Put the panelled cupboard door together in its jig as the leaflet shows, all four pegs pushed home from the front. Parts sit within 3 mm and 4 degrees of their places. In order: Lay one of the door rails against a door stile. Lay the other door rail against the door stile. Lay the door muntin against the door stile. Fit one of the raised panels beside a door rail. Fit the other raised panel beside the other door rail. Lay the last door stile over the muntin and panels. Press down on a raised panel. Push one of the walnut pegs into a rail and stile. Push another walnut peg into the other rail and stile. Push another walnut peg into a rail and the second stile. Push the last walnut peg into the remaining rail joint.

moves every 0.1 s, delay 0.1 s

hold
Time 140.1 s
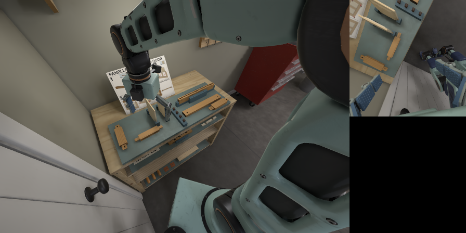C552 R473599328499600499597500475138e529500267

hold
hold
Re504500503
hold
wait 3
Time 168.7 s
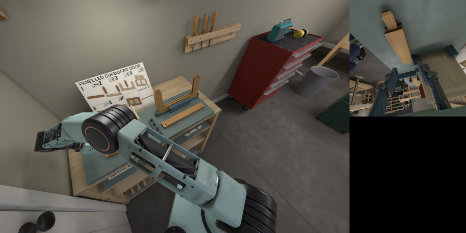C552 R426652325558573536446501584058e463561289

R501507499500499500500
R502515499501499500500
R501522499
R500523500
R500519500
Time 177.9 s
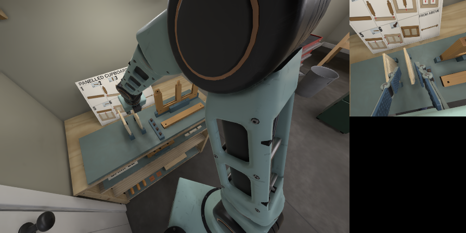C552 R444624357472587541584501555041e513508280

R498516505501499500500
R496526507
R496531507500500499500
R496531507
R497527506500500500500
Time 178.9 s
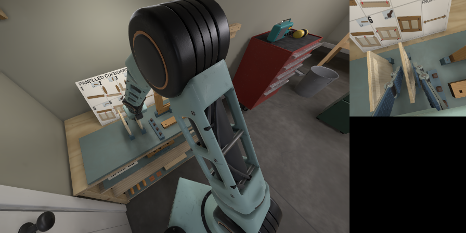C552 R441643362472587541583501556024e501517289

hold
hold
hold
R500495500
R500488500
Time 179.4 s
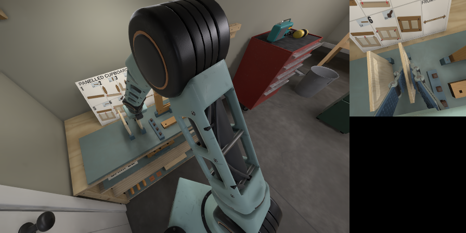C552 R441643362472587541583500556014e501517289

R500480500
R501474500
R503472500500502500500
R508470500498505499500
R521470498495511496500
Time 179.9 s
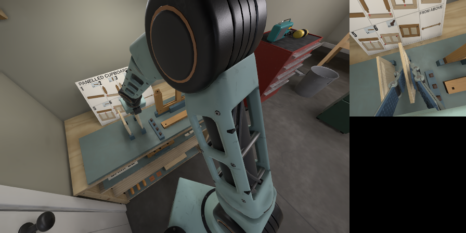C552 R442631362473587541584501554014e506512286

R535469497493518493500
R546469497491523490500
R554467499491527488500
R555469507493527489500
R555468517496528490500
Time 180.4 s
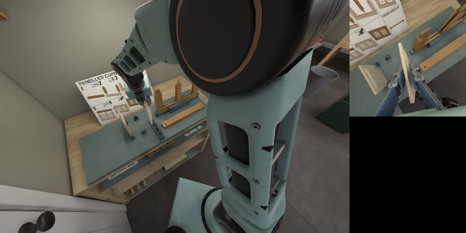C552 R464613361502594533598491519014e513507279

R551471527500528492500
R549473535503528493500
R547476541505526493500
R545478543506524493500
R544480545507524493500
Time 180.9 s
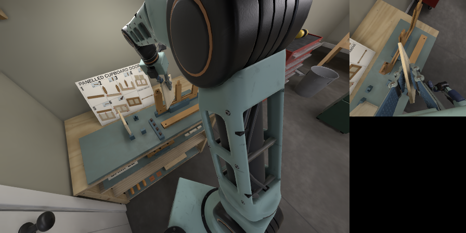C552 R491599379529592526593479469014e511510284

R542481546508522493500
R541480549510522495500
R536481549512521498500
R531482548513521502500
R524484545514519507500
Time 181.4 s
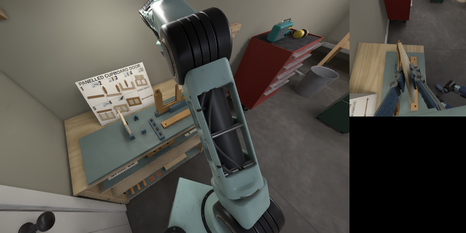C552 R512588405546585524569482430014e507523302

R514491533511514508500
R507495521508509508500
R501499510
hold
R499499500501500500500
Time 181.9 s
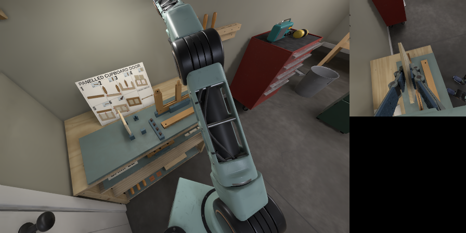C552 R518585417541587527556499417014e511532314

hold
hold
R500502499
R500504499500500501500
R500505499
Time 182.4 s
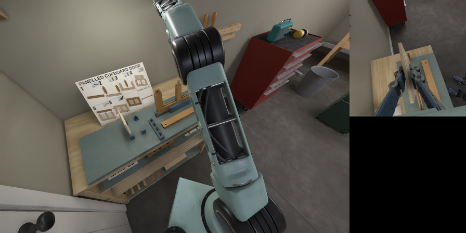C552 R518586417541587527555500417014e511532313

R500506499
R500507500
R500507500
R500510500
R500512500
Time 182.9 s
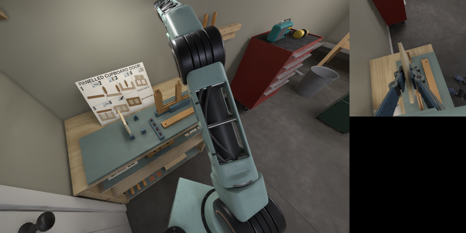C552 R518590417541587527555500417014e510531313

R500518500
R500524499
R500529500
R500533500
R500534500
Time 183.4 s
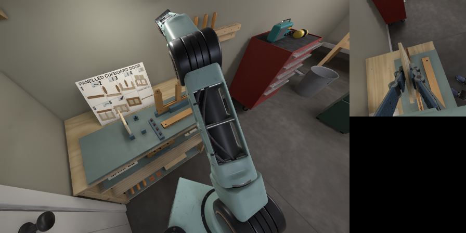C552 R518603417541587527555500417014e509532313

R500533499
R500534499
R500534500
R500530500
R500524499
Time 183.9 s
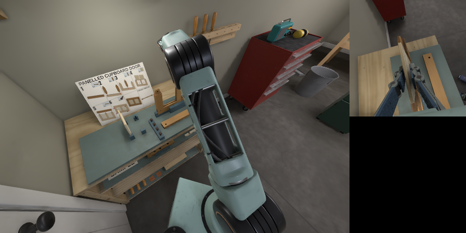C552 R518621417541587527555500417014e507536315

R500517499
R500512500
R500509500
R500506500
hold
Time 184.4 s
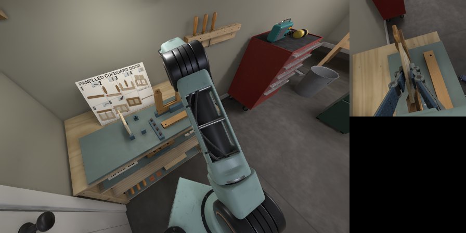C552 R518629417541587527555500417014e505539316

hold
R500502500500500500526
hold
hold
R500499500
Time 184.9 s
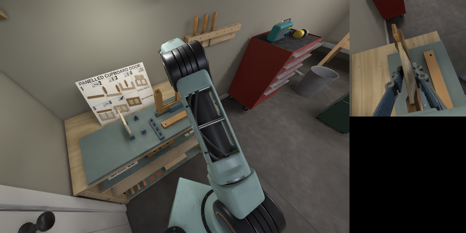C552 R518630417540587527555500417033e505539316

hold
hold
R499496499
R498489498
R496480497
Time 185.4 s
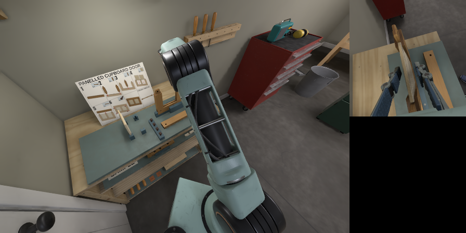C552 R518628417540587527555501417040e505538316

R494472496
R491467495500499500500
R490467494500497500500
R483467489500492500500
R472468482500485500500
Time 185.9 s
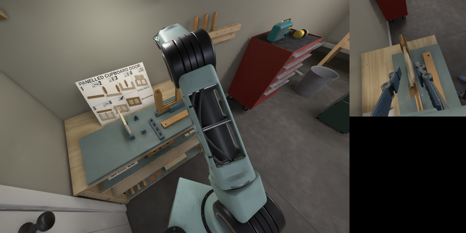C552 R513612414539587529558501419040e506532311

R460471474500479500500e506467466
R451479468498475500500
R448489465497474500500
R445497463497474501500
R446503462497475500500
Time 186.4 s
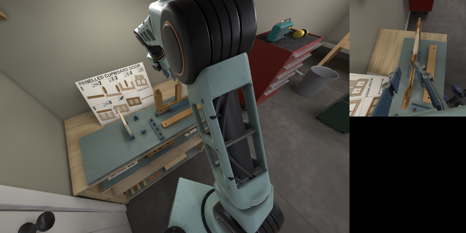C552 R489601398523588542587500451040e508516294

R447507462498475499500
R448510461499475500500
R449512459499475500500
R452515460499476500500
R451520459499475501500
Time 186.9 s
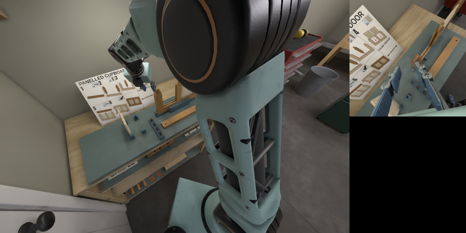C552 R461606376503588546600498496040e510509282

R452522459499475501500
R454523460500475502500
R456524462500476502500
R459524463501477502500
R469520471501481501500
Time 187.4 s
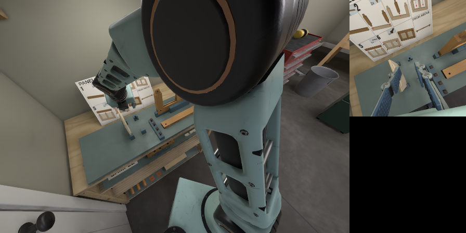C552 R436618354480588543591500541040e508508278

R480515481501487501500
R490508491501494501500
R497504496500498501500
hold
hold
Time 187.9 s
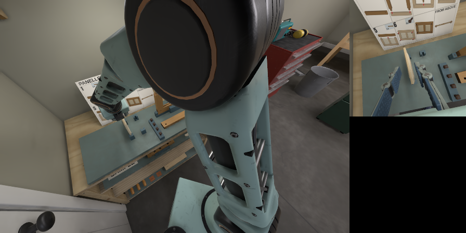C552 R428624347472587541583500556040e505509277

hold
hold
hold
R500499501
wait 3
R499508502
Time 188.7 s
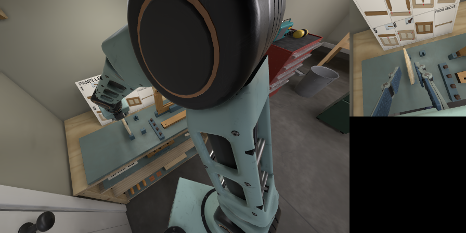C552 R428623347472587541583501555040e506509278

R497517504
R496526506
R495530507
R496531507
R496527506
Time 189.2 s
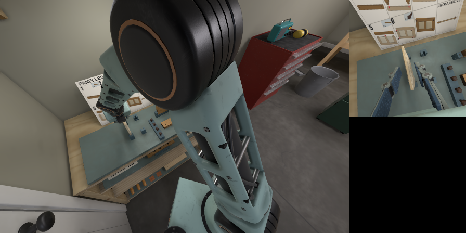C552 R427633349472587541583501555040e499514281

R497519504
R498512503500500500460
R500506501
hold
hold
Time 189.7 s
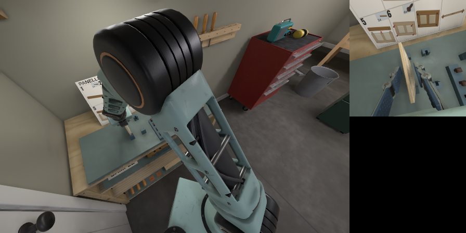C552 R426643351472587541583501555031e493519284

hold
hold
R499499500
R499494500
R500488500
